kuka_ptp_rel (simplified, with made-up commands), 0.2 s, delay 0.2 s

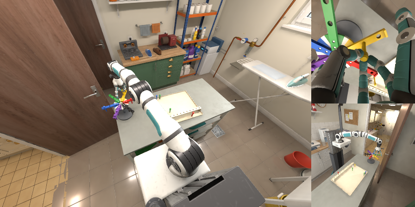R joints -13 68 34 0 77 123, 791 172 253, 1 0 -100, -34 -94 0, 12, tips 0 -12 145, 90 -29 145, 9 13 145, -8 12 145, -89 -29 145. Torso joints 842. Base. Camera 15 159 932, 58 -25 -78, -39 -92 0

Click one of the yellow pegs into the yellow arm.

PTP_REL {A1 0.00, A2 0.04, A3 -0.07, A4 0.00, A5 0.03, A6 0.00}
GRIP(15.8)
